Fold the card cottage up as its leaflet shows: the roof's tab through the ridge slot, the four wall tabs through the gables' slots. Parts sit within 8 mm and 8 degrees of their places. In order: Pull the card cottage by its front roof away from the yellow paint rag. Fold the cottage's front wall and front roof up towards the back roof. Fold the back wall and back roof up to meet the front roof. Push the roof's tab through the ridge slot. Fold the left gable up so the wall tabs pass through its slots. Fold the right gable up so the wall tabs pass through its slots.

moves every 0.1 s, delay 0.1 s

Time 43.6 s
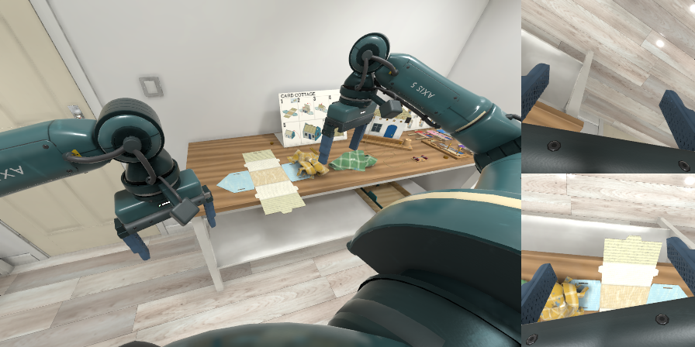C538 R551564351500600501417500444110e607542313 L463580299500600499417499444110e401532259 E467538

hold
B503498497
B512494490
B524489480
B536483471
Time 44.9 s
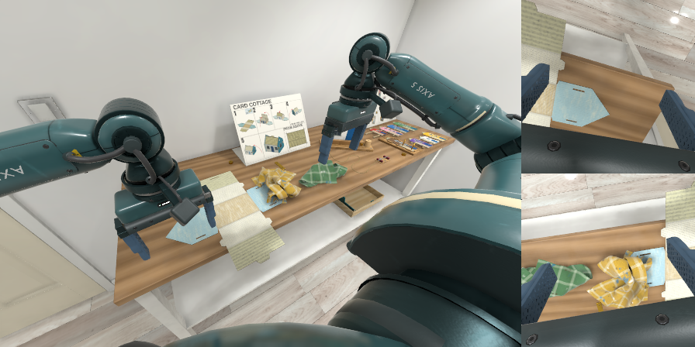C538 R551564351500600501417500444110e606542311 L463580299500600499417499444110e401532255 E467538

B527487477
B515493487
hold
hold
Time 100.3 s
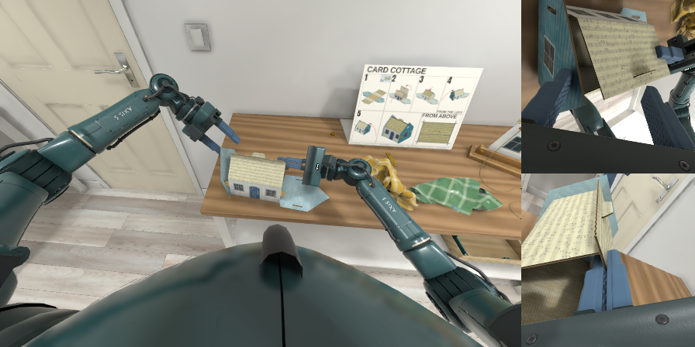C550 R514601349406512532515428568001e592602261 L479594353568571484570430486070e401563299 E504549

L516498496500500500500
L513499497
L509500498
R500500500 L506500499
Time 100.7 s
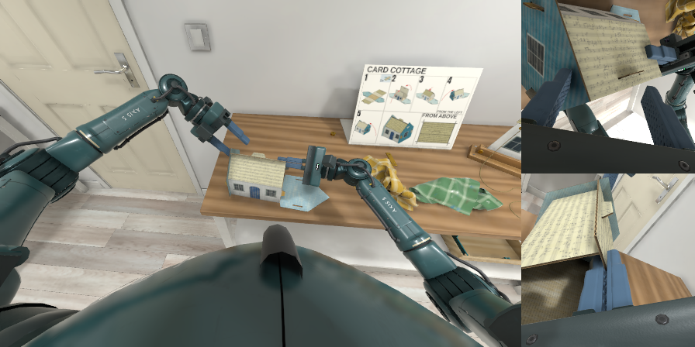C550 R514601349406512532514428568001e592602261 L485594351568571485570430486071e403564300 E504549

R499500500500501500500 L504499499
L499498500
L493498501500500500500
L490499502502500506500
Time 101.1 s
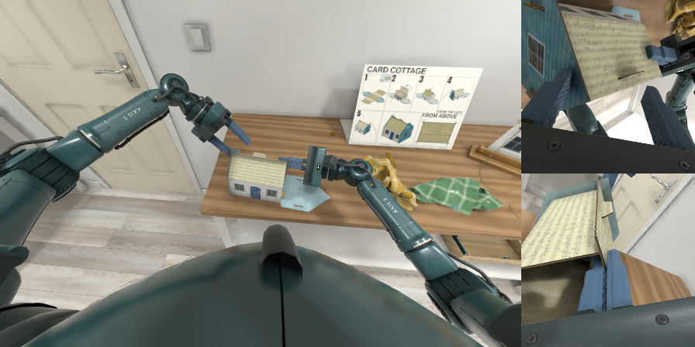C550 R515601349406511533515428568001e593602261 L485593351568572484570430486070e403564300 E504549

L489500503503500513500
L493502501504500521500
R500500500 L496504500505500526460
L497505501506501528500
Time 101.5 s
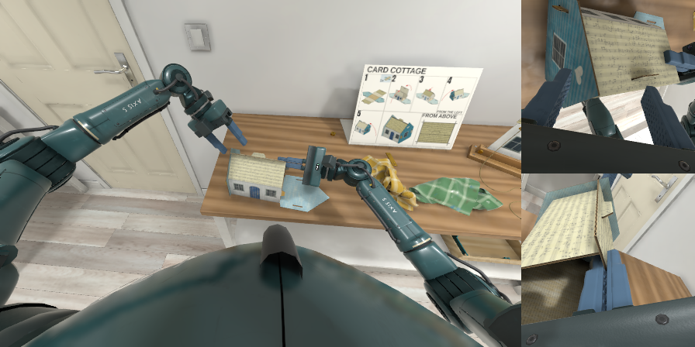C550 R514601349406512533515428568001e593602261 L482594352551585488584448483070e404559302 E504549

L496505501506501528500
L496504501506500528500
L497504501506500525500
L498503501505500518500
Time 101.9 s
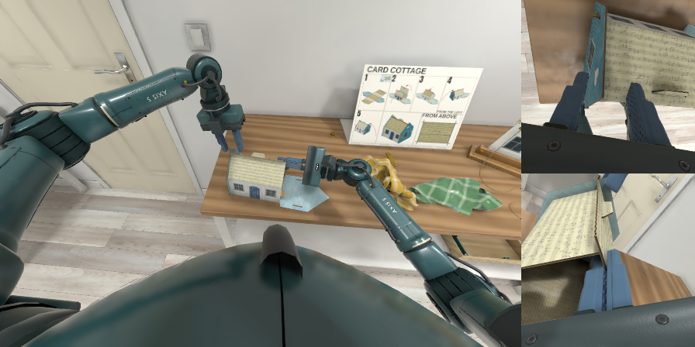C550 R514601349406512533515428568001e593602261 L480596352513599496597486479035e412551309 E504549

L498502500502500511500
hold
L500500500500500501500
hold
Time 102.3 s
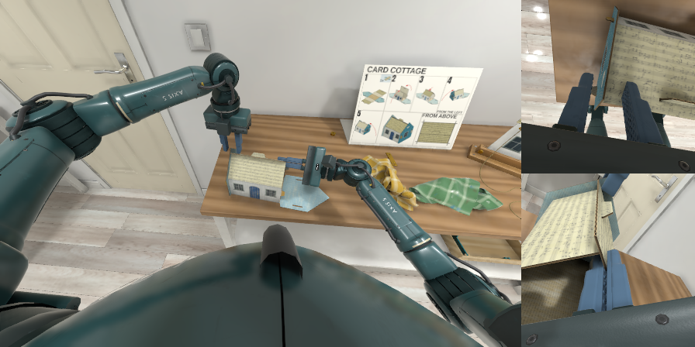C550 R514601349406512533515428568001e593602261 L479596352499600499598501479030e417548312 E504549

hold
R500500500500500500517 L500500500500500500470
hold
hold
hold
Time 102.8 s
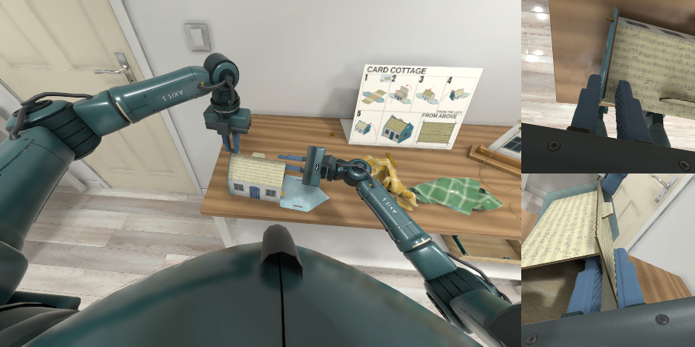C550 R514601349406512533515428568018e593602261 L479596353499600499598501479012e417548312 E504549

hold
hold
R503500499
R507499497
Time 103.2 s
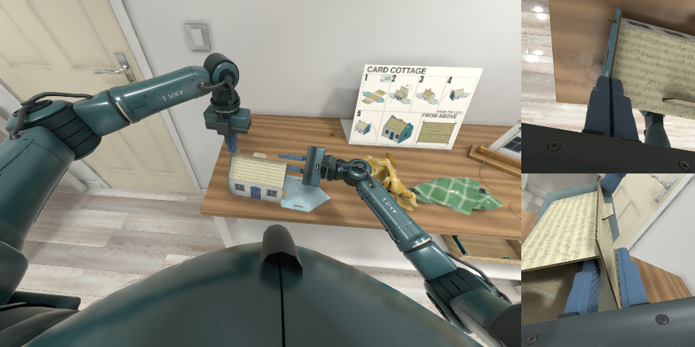C550 R514601349406512533515428568018e593602261 L479596353499600499598501479001e417548312 E504549

R515498495
R524497492
R528497490501499498540
R526499490502498495540
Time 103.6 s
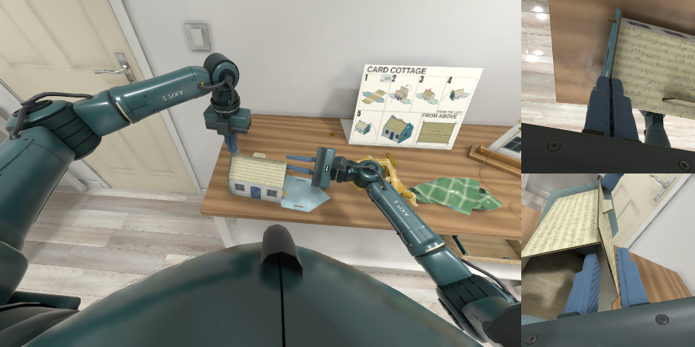C550 R522601347406512533515428568020e596601258 L479596352499600499598501479001e417548312 E504549

R523501492505497489540
R522505493509495481537 L499500500500500499500
R522507493511493474500 L496500501499500497500
R524508493512490472500 L492500502499500494500
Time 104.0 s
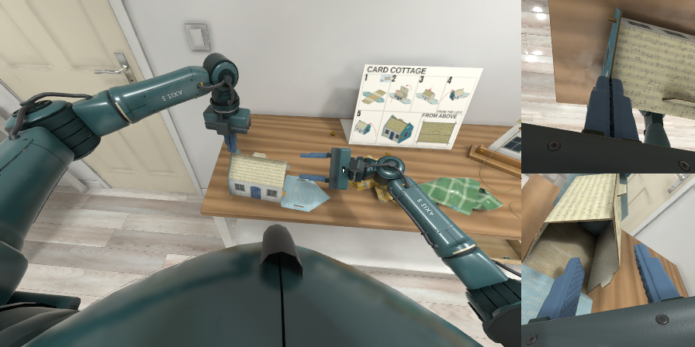C550 R532601343409528530496421561056e605596256 L479596352500600499598500479001e417548312 E504549

R525508492512488471500 L489500503499500492500
R526508492511486472500 L488501503498500491500
R528507491510485472500 L489501503498500491500
R529505491509483473500 L491501502498500493500
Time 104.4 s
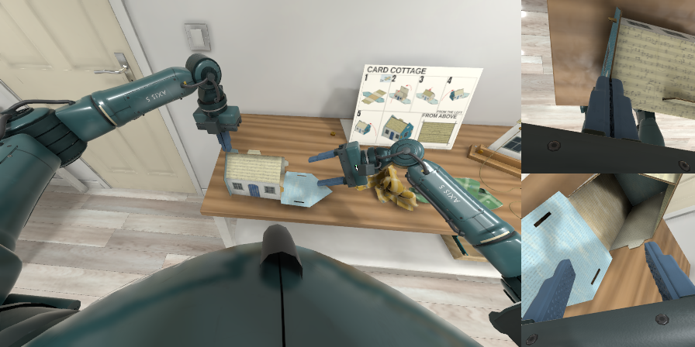C550 R542605340422559523454422542070e614586259 L475597354511599496597488479001e411550309 E504549

R527504492507483475500 L494501501499500495500
R524503493505485479500 L497500501499500497500
R518502494503488485500 L498500500
R511501496501493491500
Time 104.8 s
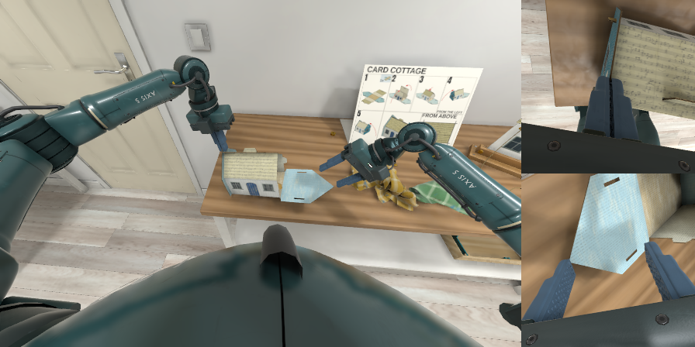C550 R553606337442580514423440521070e618577263 L472597354518598495596481479001e408551307 E504549

R505500499500497496500
hold
R500500500
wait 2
R494510501
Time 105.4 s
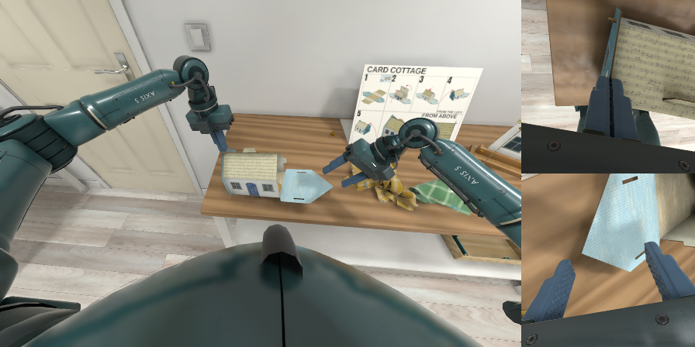C550 R555606336446583512419444518070e618576264 L472597354518598495596481479001e407551307 E504549

R488521502
R483528502
R483527503
R486515502
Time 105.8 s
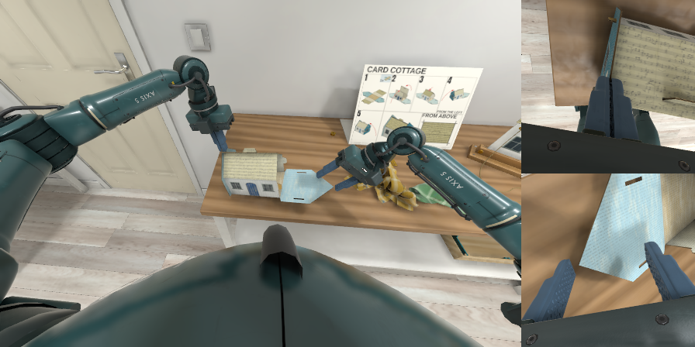C550 R552612337446583512419444518070e616579265 L472597354518598495596482479001e407551307 E504549

R490499502501500500500
R493486502501501501500 L501500500500500501500
R492479502501500502500 L503500500501500502500
R491477503501500504500 L506499499501500504500
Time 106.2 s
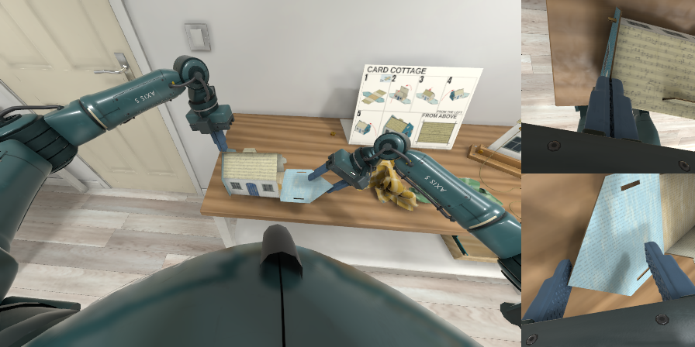C550 R546615338445583513419444518070e614581266 L472597354517598495596482479001e408551307 E504549

R489479503502500506500 L508498498502500506500
R486481503502500508500 L509498497502500507500
R484483503502500509500 L510498497502500508500
R482483504502500508500 L509499498502500507500
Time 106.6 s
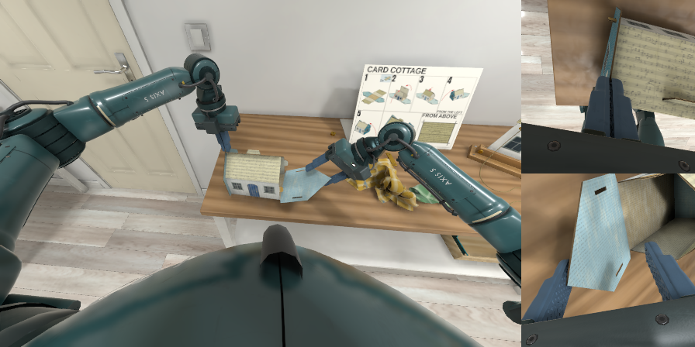C550 R542606339439578515424437516070e613580268 L475596353509600497597490479001e411550309 E504549

R479483505502500506500 L509500499502500506500
R473480506501500504500 L505500499501500504500
R469480507500500502500 L502500499500500502500
R470483507
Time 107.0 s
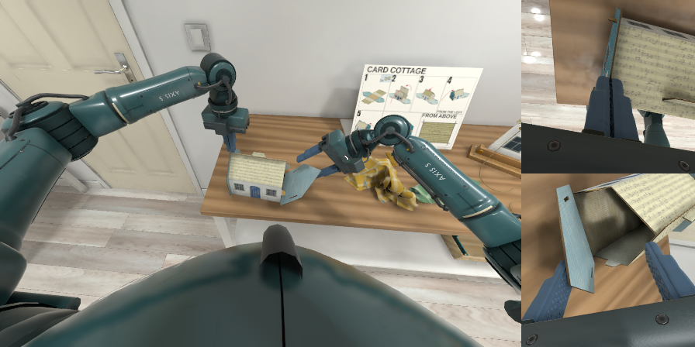C550 R533599341432572516430430515070e610581272 L478596353500600500598500479001e416548311 E504549

R475489506
R480493504
R483495503e487503509
R485497503
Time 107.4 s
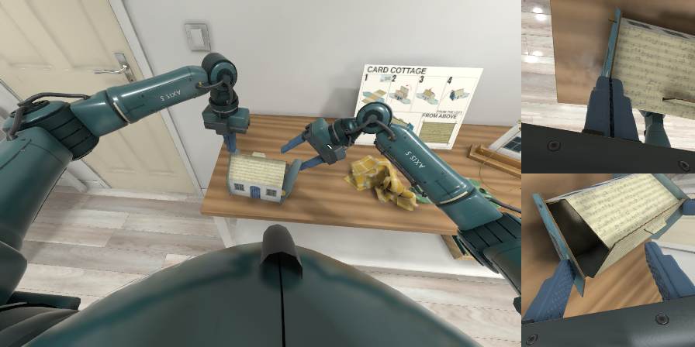C550 R522593343432571516430430515070e603580279 L479596353500600499598500479001e417548311 E504549

R487498503
R489498503
R490499503
R491499502
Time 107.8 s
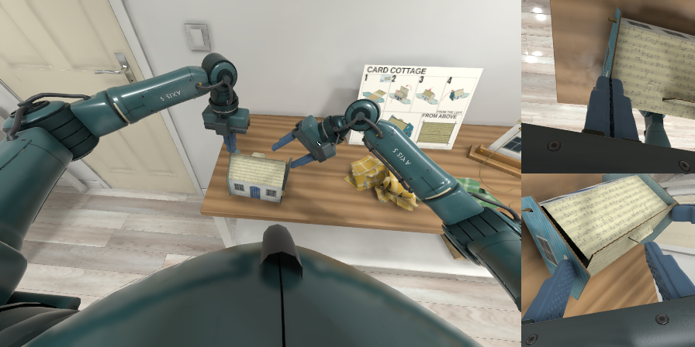C550 R516593344432571516430430515070e599581282 L479596352500600499598500479001e417548311 E504549

R491500501
R493500501
R494500501
hold
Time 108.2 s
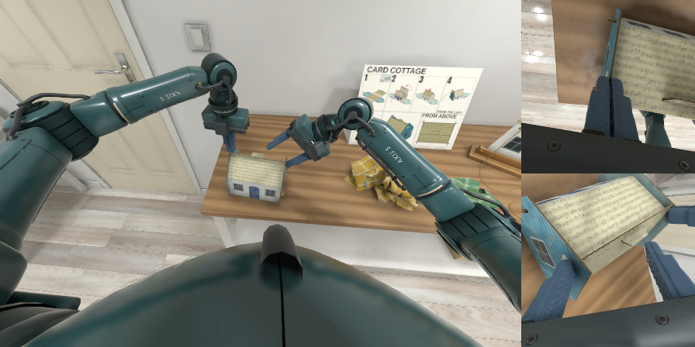C550 R513593345432572516430430515071e597581284 L478596353499600499598501479001e416548311 E504549

R496499500
hold
hold
R498498500 L504500499
R500496499 L504500499500500499529
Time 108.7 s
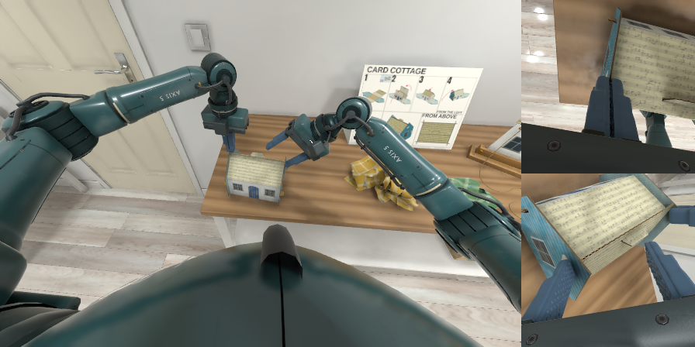C550 R513593345433572516429431515071e596581284 L478596353499600500598501479001e416548311 E504549

R506490498
R513484497
R521479496
R526475495
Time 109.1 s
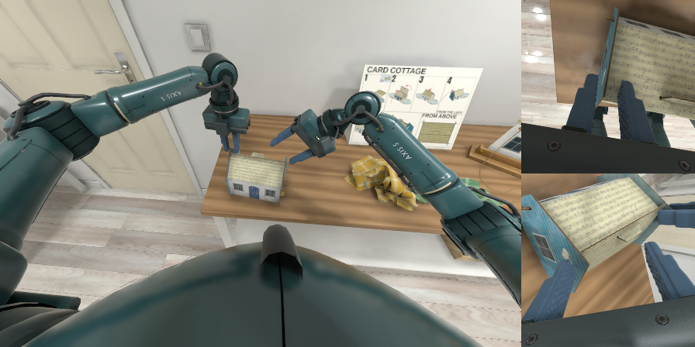C550 R517588344432571516430430515070e599579284 L479596352500600500598500479026e417548311 E504549

R528473494 L500497500
R528472494 L499492500500500500540
R527473494 L498481500
R526475494 L495470501
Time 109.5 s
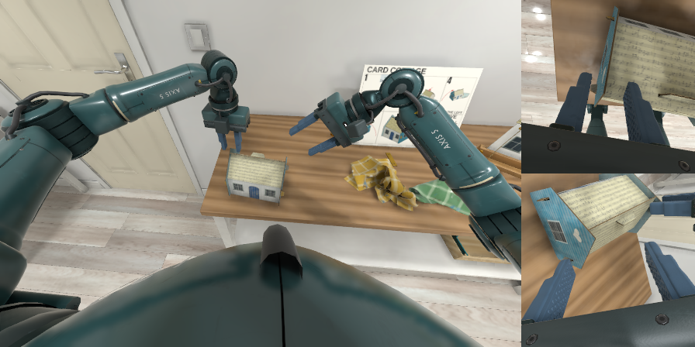C550 R527578342432571516430430515070e606574282 L479595352500600500598500479033e417548312 E504549

R522479496 L486461503
R516484497 L475459505
R509491498e503497499 L470465507e483474493
R504496499 L471474507e485476493
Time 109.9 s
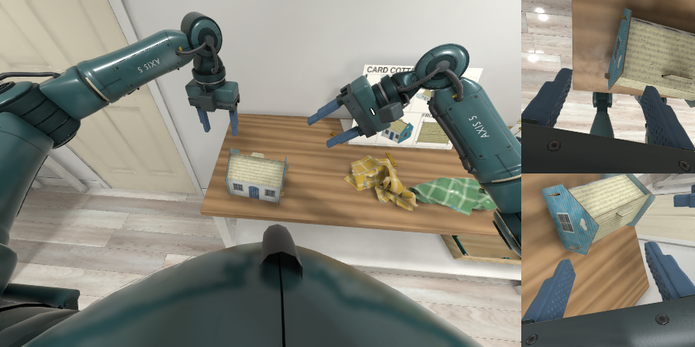C550 R536569340432571516430430515070e611570280 L472578354500600500598500479070e414541311 E504549

R501499500 L479484505e490486495
L488492502e493495496
hold
R500501500
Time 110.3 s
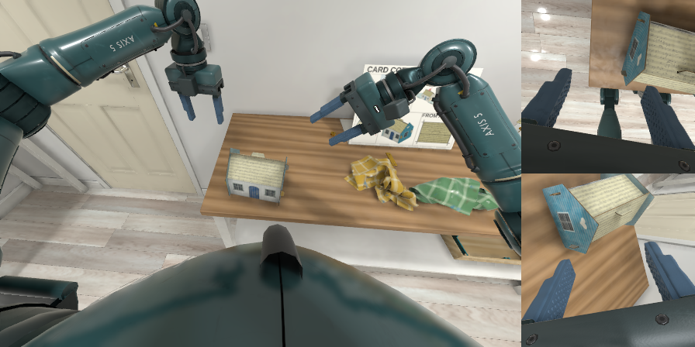C550 R537568340432571516430430515070e611569280 L464572356500600499598500479070e409534308 E504549

hold
hold
hold
hold
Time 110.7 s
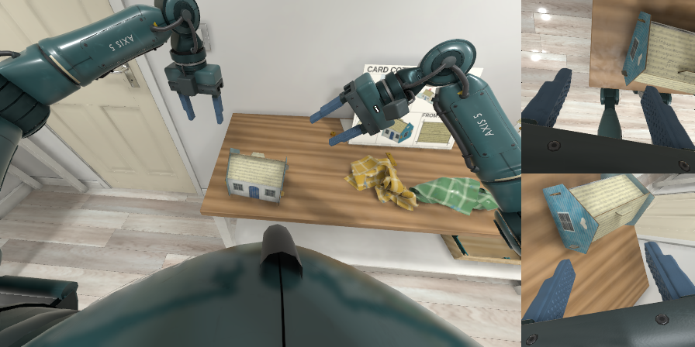C550 R537568340432571516430430515070e611569280 L464572356500600499598500479070e409534308 E504549

hold
hold
hold
hold
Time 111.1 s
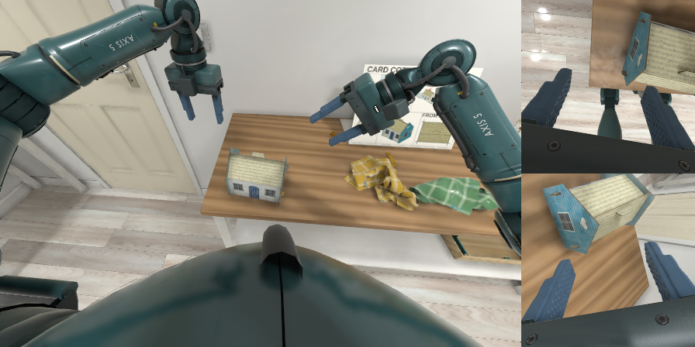C550 R537568340432571516430430515070e611569280 L464572356500600499598500479070e409534308 E504549

done
